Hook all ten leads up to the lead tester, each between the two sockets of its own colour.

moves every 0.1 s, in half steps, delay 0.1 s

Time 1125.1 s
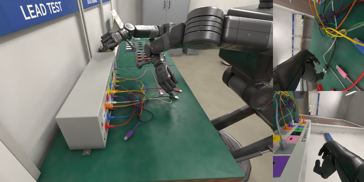C534 R453559429417542463521462410006t517532606i518562608m506543574r490540566l479539559e553552506 L539596390559580489518500598015t515475625i515433626m507457574r490459566l478460559e546522358

L501502498t500500499i500501500m500500501r500500501l500501500
L501502498t501491498i501506499m500500499r500500499l501500499
L501504498t499508503i498487504m500499501r500500501l501500501
hold
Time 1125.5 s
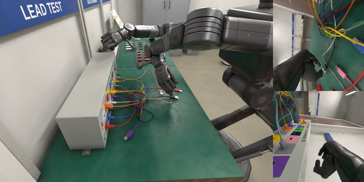C534 R453559429417542463521462410006t517532606i518562608m506543574r490540566l479539559e553552506 L539597390559580489518500598001t516466622i516443623m507457573r490460565l479461558e546522358

L502502499
L502502499
L502504499
L501502498
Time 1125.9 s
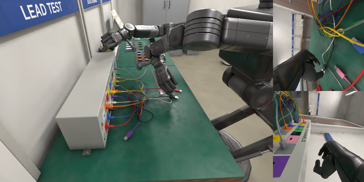C534 R453559429417542463521462410006t517532606i518562608m506543574r490540566l479539559e553552506 L539598390559580489518500598012t515472624i515434626m507456574r490460566l479461559e546523358

L503502497
L503502497
hold
L502502499
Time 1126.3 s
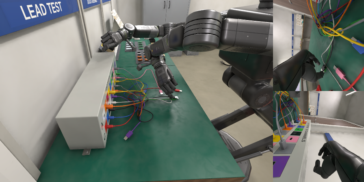C534 R453559429417542463521463410006t517532606i518562608m506543574r490540566l479539559e553552506 L539599390559580489518501598013t515473624i515434626m507456574r490460566l479461559e546523358

L502504499
L502504499
L501502498
hold
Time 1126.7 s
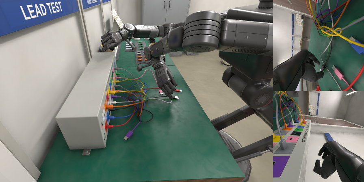C534 R453559429417542463521462410006t517532606i518562608m506543574r490540566l479539559e553552506 L539600390559580489518501598013t515473624i515434626m507456574r490460566l479461559e546524359

hold
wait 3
L502506499
L501512498
L503514497
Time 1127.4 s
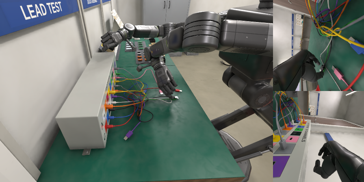C534 R453559429417542463521463410006t517532606i518562608m506543574r490540566l479539559e553552506 L539601390559580489518500598013t515473625i515434626m507456574r490460566l479461559e546524359

L501510498
hold
L502502499
hold
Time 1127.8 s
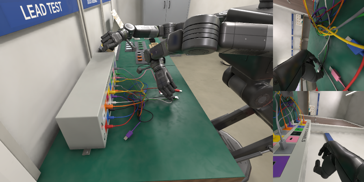C534 R453559429417542463521462410006t517532606i518562608m506543574r490540566l479539559e553552506 L539603390559580489518500598013t515473624i515434626m507456574r490460566l479461559e546526359

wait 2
Lt500494500i500506500
hold
Lt500494500i501507500
Lt500495500i501507500
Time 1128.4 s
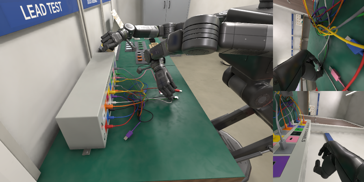C534 R453559429417542463521462410006t517532606i518562608m506543574r490540566l479539559e553552506 L539603390559580489518500598006t515468625i515438626m507456574r490460566l479461559e546526359

Lt500495498i501507498
Lt502485494i503517493m500501498r500500498l500500498
Lt503475490i505525488m500500497r500500497
Lt503472488i505527487m500500497l500500497
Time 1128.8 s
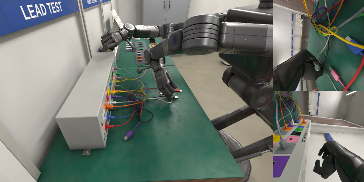C534 R453559429417542463521462410006t517532606i518562608m506543574r490540566l479539559e553552506 L539603390559580489518500598003t515467624i516441625m507456573r490459565l479461558e546526359

Lt503475490i504523490m500500497r500500497
Lt502484494i503515494m500500497r500500497l501499498
Lt502488496i501511496m500500497r500500497l501499498
L501500498t502486496i500515495m500500497r500500497l500499498
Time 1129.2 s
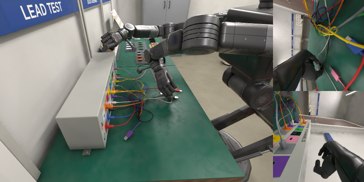C534 R453559429417542463521462410006t517532606i518562608m506543574r490540566l479539559e553552506 L539603390559580489518500598003t515466624i518441626m507456569r490460561l479460555e546526359

Lt502487496i501514495m500500497l500500498
Lm500500497r500499497l500500498
L501496498m500500497l500499498
L504492499
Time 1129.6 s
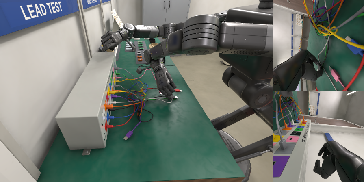C534 R453559429417542463521462410006t517532606i518562608m506543574r490540566l479539559e553552506 L539603390559580489518500598003t515467624i516441626m507456565r490459558l479460553e546526359

L504486499m500499498r499499499l500499499
L502482499
L501478498
L501474498t501487496r500499499
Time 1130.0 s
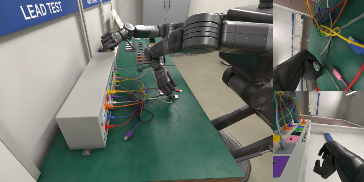C534 R453559429417542463521462410006t517532606i518562608m506543574r490540566l479539559e553552506 L539601390559580489518500598004t515467624i516441626m507455563r490458557l478458551e546525359

L501476498
hold
hold
hold
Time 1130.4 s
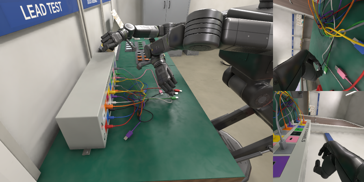C534 R453559429417542463521462410006t517532606i518562608m506543574r490540566l479539559e553552506 L539598390559580489518500598004t515467624i516441626m507455563r490457556l478458551e546523358

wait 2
L496484493501510502500
L488472487501520502500
L478464484501528502500
L476466484501534502500
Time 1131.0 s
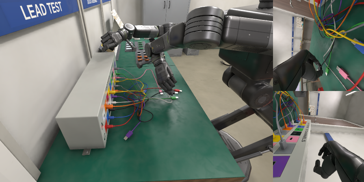C534 R453559429417542463521462410006t517532606i518562608m506543574r490540566l479539559e553552506 L538595389558580485524500597004t515467624i516441626m507455563r490457556l478458551e547521357

L474468489501538502500
L473474494501538502500
L474476495500538500500
L475478495500540500500
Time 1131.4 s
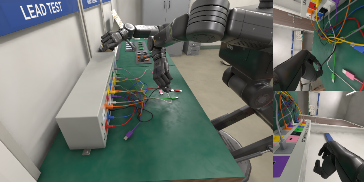C534 R453559429417542463521463410006t517532606i518562608m506543574r490540566l479539559e553552506 L532589386552581472547500589004t515467624i516441626m507455563r490457556l478458551e548515357

L475478495500540500500
L475478495500538500500
L476478497501538502500
L476478497501538502500e508472493
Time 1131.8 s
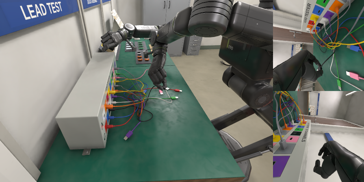C534 R453559429417542463521462410006t517532606i518562608m506543574r490540566l479539559e553552506 L526585385543581459569500573004t515467624i516441626m507455563r490457556l478458551e549511357

L477482499500538500500e508474493
L477484499500538500500e508476493
L480488502500538500500
L480490504502538501500
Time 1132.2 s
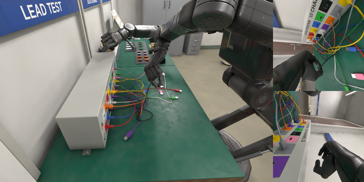C534 R453559429417542463521462410006t517532606i518562608m506543574r490540566l479539559e553552506 L521582385531581449585500552004t515467624i516441626m507455563r490457556l478458551e550506355

L481490506502538501500
L483492507500538500500
L483494507500538500500
L481494508500538500500
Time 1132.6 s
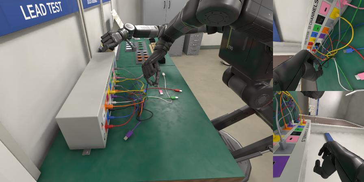C534 R453559429417542463521463410006t517532606i518562608m506543574r490540566l479539559e553552506 L516580386516581444596500528004t515467624i516441626m507455563r490457556l478458551e551503352

L481494508500538500500e501502475
L481492508500538500500e498510467
L483494507502538501500e500510465
L483494507502540501500e500514460
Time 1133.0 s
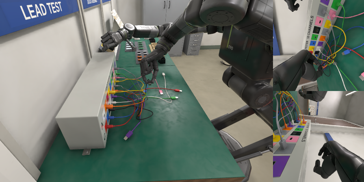C534 R453559429417542463521462410006t517532606i518562608m506543574r490540566l479539559e553552506 L511580388501581441600500502004t515467624i516441626m507455563r490457556l478458551e552503348

L483496507500538500500e499520456
L481494508500538500500t502486496
L480494508500538500500
L483498512501538502500
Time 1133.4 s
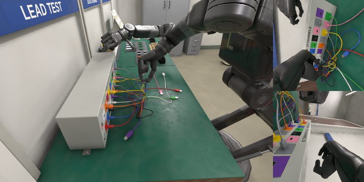C534 R453559429417542463521463410006t517532606i518562608m506543574r490540566l479539559e553553506 L507579390486581443597500475004t515467624i516441626m507455563r490457556l478458551e552506340

L483500513500538500500
L483502513502540499500
L481504514502540499500
L483504513502538501500t502484495i502515495e507502475
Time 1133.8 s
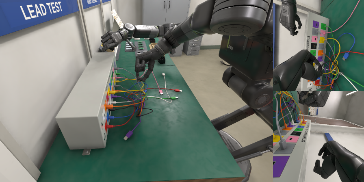C534 R453559429417542463521463410006t517532606i518562608m506543574r490540566l479539559e553552506 L502579393471581449587500451004t515467624i516441626m507455563r490457556l478458551e553506334

L484504515500538500500t503481494i503518493e506504477
L482502516500538500500t504478492i504521491e505508475
L482504516500538500500t503482494i503518493e504512478
L481504514502538501500t503479492i503521491e504510480
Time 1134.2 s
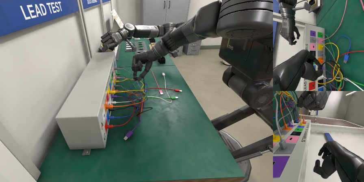C534 R453559429417542463521463410006t517532606i518562608m506543574r490540566l479539559e553552506 L498580397459581458571499429003t515466624i517441626m507455563r490457556l478458551e554507330

L484504515502538499500t503477491i502524490
L482504516502538499500t504474489i502526487
L479502515502536501500t507472488i499529485
L479504513502534501500t509472488i503529486
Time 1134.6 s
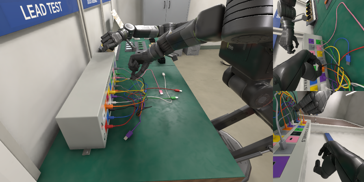C534 R453559429417542463521463410006t517532606i518562608m506543574r490540566l479539559e553552506 L493581400449581471550500413002t512465624i518441626m507455563r490457556l478458551e555509326

L476502511502530501500i505528486
L474502510504528501500t508471487
L470500511507526502500t507474489i504525488e497488518
L467502510509524502500t506472488i505527487e498470534
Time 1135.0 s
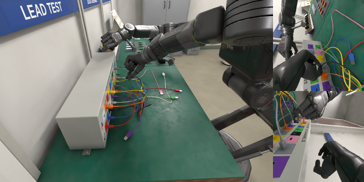C534 R453559429417542463521463410006t517532606i518562608m506543574r490540566l479539559e553552506 L488583404444581484530502405003t515466624i517442626m507455563r490457556l478458551e555509326

L464502511509524502500t504474489i504525488e496454562
L463500509509522502500t501482494i503517494m500500499r500499499l500500499
L465494509509518503500t500487496i502513496e495466573
L476494505507514502500i501513495e494494535
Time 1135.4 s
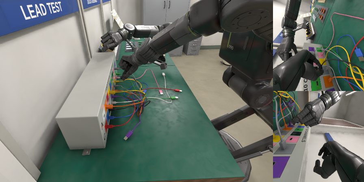C534 R453559429417542463521463410006t517532606i518562608m506543574r490540566l479539559e553552506 L480584406442581498514507401003t517466624i517441626m507455563r490457556l478458551e555501336

L490500501502510499500i502514495e494510508
Lm500500501e496508501
hold
hold
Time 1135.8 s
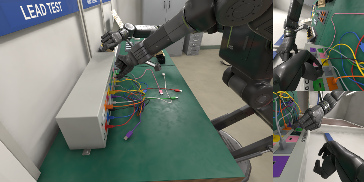C534 R453559429417542463521463410006t517532606i518562608m506543574r490540566l479539559e553552506 L477583407441581504506510401004t517467624i516441626m507455562r490457555l478458550e554501340

hold
hold
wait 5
L501498502492504500500t500486495
L497498503484508501500e500484542
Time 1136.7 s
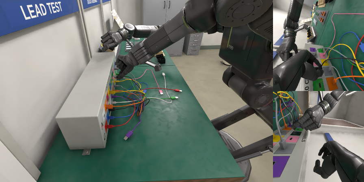C534 R453559429417542463521463410006t517532606i518562608m506543574r490540566l479539559e553552506 L477583407441581504506510401004t517467624i516441626m507455563r490457555l478458550e554501340

L495498504485506500500
L496498499
L497498497e497506503
L497496497e497508497
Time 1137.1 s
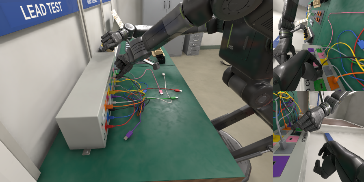C534 R453559429417542463521462410006t517532606i518562608m506543574r490540566l479539559e553552506 L476584408441581500503502400004t515467624i516441626m507455563r490457555l478458550e554498346

L497498497
L496496499
L498498499
L498498499
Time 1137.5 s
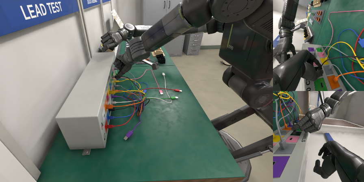C534 R453559429417542463521463410006t517532606i518562608m506543574r490540566l479539559e553552506 L475583408441581500503502400004t515467624i516441626m507455563r490457555l478458550e554499346

hold
Lt500485495i502515494
Lt501482494i503518493l500500501
Lt501479492i504521491
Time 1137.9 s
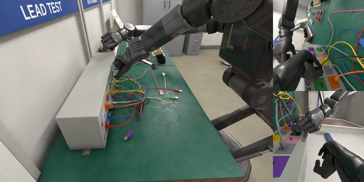C534 R453559429417542463521463410006t517532606i518562608m506543574r490540566l479539559e553552506 L474584408441581500503502400004t516467624i516441626m507455563r490457555l478458550e553499346

Lt501476491i504523490
Lt501478492i501522491l501500500
Lt501476491i499523490
Lt502473489i503526488
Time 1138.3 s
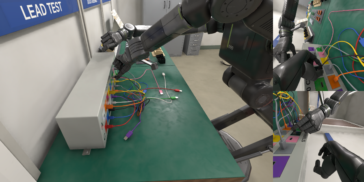C534 R453559429417542463521463410006t517532606i518562608m506543574r490540566l479539559e553552506 L474584408441581500503502400003t516466624i518442626m507455563r490457555l478458551e553499346

Lt503471487i505528486
L499498498502496501500i506528486
L502498501504488501500
L502498501505484503500
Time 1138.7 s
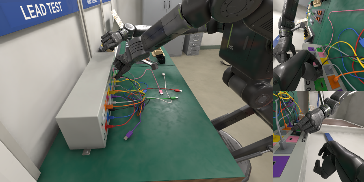C534 R453559429417542463521463410006t517532606i518562608m506543574r490540566l479539559e553552506 L474583408441581500504502400003t515466624i517441626m507455563r490457555l478458551e553500346

L500498500
L498498499t503479492i504522491m500500499
L496498499t502483494i503518493
L493500498t502480492i504521491
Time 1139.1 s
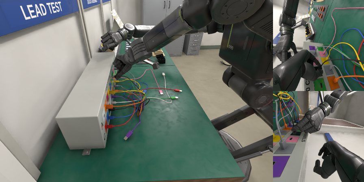C534 R453559429417542463521462410006t517532606i518562608m506543574r490540566l479539559e553552506 L474584408441580497511504401003t515466624i516441625m507455563r490457555l478458551e553500345

L493500498t502476491i504523490
L493500498t501474489i502526487m500500501
L496500499t500471488i500528486
L493498498500500500500
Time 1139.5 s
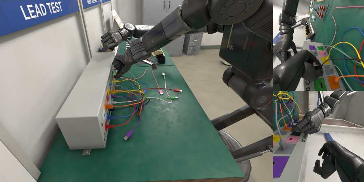C534 R453559429417542463521463410006t517532606i518562608m506543574r490540566l479539559e553552506 L473584408441581497511505401003t516466624i516442625m507455562r490457555l478458551e553501346

hold
hold
hold
hold
hold
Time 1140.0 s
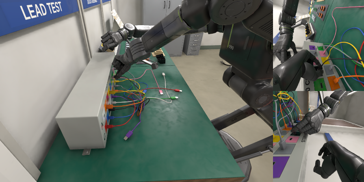C534 R453559429417542463521463410006t517532606i518562608m506543574r490540566l479539559e553552506 L473584408441581497511505401003t516466624i517442625m507455563r490457555l478458551e553501346

L493498496
hold
L490498495
hold
L490498495
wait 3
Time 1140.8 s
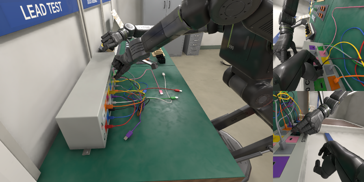C534 R453559429417542463521463410006t517532606i518562608m506543574r490540566l479539559e553552505 L473584408441581498510505401003t517466624i517442625m507455563r490457555l478458551e553501346

hold
L498498499t500485495i502515494
L502498499t500501500i500501500
L502500501i500499500
L502500499t500501500i500498500
Lt500501500i500498500
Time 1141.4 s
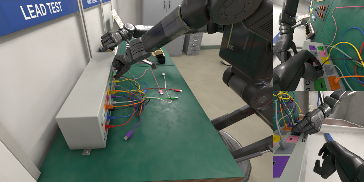C534 R453559429417542463521462410006t517532606i518562608m506543574r490540566l479539559e553552505 L473584408441581497511505401005t517468624i517441626m507455563r490457555l478458551e553501346

L506498498t500502500i500497500
L510498499500502500500t500504500i499495500m500501504r500502504l500501503
L514498498498504501500t499503500i498496500m500501506r500501503
L518498497495506504500t499501500m499500506r500502506l501502506
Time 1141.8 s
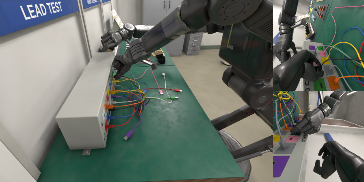C534 R453559429417542463521463410006t517532606i518562608m506543574r490540566l479539559e553552506 L473584409441581497510504401010t517471624i517437626m507455564r490457556l478459551e553501346

L520496496494506506500t499500500m499500506l500501503
L525498499494508508500m500501505l500500503
L527498498496508507500r500500502l500500502
L523500499497504505500m500500502r500500502
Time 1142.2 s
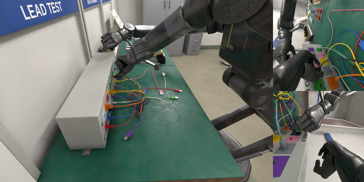C534 R453559429417542463521463410006t517532606i518562608m506543574r490540566l479539559e553552506 L477584408438578497506501400012t516473624i515435626m506456572r490459562l478460556e554499343

L516498499r500500502
L508498500501500502500r500500502l501500501
Lr500500502
hold
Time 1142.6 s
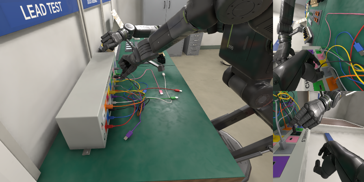C534 R453559429417542463521463410006t517532606i518562608m506543574r490540566l479539559e553552506 L480584408436577497504500400012t516473624i515435626m506457574r490459564l478460558e554500340

Ll500501501
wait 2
L499496496t499495500i500506500
L496494495
Lt500495500i501507500
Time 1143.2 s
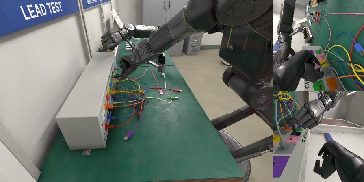C534 R453559429417542463521463410006t517532606i518562608m506543574r490540566l479539559e553552506 L480584408436577498504500400011t515472624i515436626m506456574r490459566l478461560e554500340

L498496499t500495500i501507500
Lt500495500i501507500
Lt500495500i501507499
Lt500495500i501507498
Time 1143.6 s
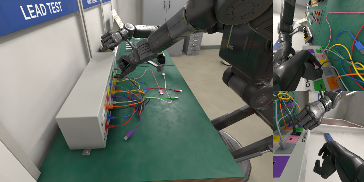C534 R453559429417542463521463410006t517532606i518562608m506543574r490540566l479539559e553552506 L479584408436577498504500400000t515465625i516444626m506456574r490459566l478461560e554500340

Lt500495500i501506498
L499498498t500495500
L497496497t500493500
L493498498t500495500i500504499
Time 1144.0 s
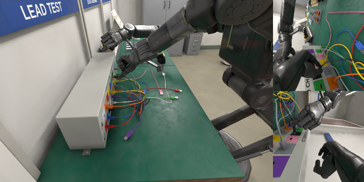C534 R453559429417542463521463410006t517532606i518562608m506543574r490540566l479539559e553552506 L479584408436577498504500400000t515461625i517447626m506456574r490459566l478461560e554500340

L491498497t501491496i501509497l501500499
L489500497t502483493i503518493m500500497r500500497l501500497
L484498496t502477490i504523490
L484498496m500500497r500500497l501500497
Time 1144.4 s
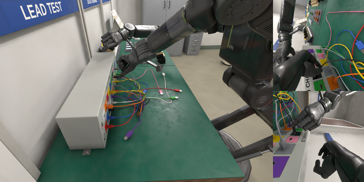C534 R453559429417542463521463410006t517532606i518562608m506543574r490540566l479539559e553552506 L478584408436577498504500400000t515460625i517448626m506456573r490459565l479461559e554500341

L484498496m500500497r500500497l501499497
L482500497m500500497
L480500498m500500497r500500497l500500498
L480498498m500500497r500500497l500500498
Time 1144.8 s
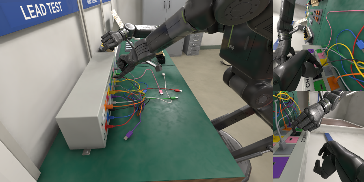C534 R453559429417542463521463410006t517532606i518562608m506543574r490540566l479539559e553552505 L477584408437577498504500400000t516460625i518450625m506456569r490459561l480460555e554500343

L480496496m500500497l500500498
L479496494m500500497r500499498l500499498
L479498492m500500497
Lm500499498r499499498l500499499
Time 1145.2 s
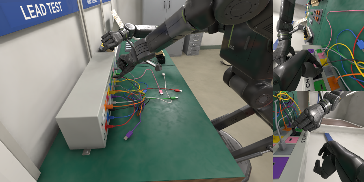C534 R453559429417542463521463410006t517532606i518562608m506543574r490540566l479539559e553552505 L477584408437577498504500400000t516460625i518450625m506456565r490459558l479460552e554500343

L484500496r499499499l500499499
hold
Lr500498499l500499500
Ll500499500
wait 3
L482500497
L482498497
L482496497
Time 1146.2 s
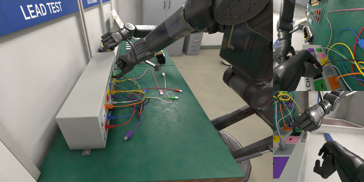C534 R453559429417542463521463410006t517532606i518562608m506543574r490540566l479539559e553552505 L476584408437577498504500400000t516461625i518450625m506455563r490457556l478458551e553500343

L481496493
L481498491
L481500491
L483502493
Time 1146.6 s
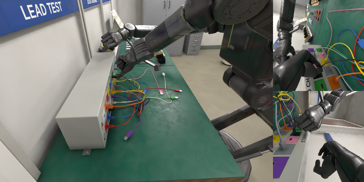C534 R453559429417542463521463410006t517532606i518562608m506543574r490540566l479539559e553552505 L476583408437578498504500400000t516461625i518450625m506455563r490457556l478458551e553500344

L482502495
hold
hold
L482500495
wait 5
L491500492t501479492i502516493r500500501
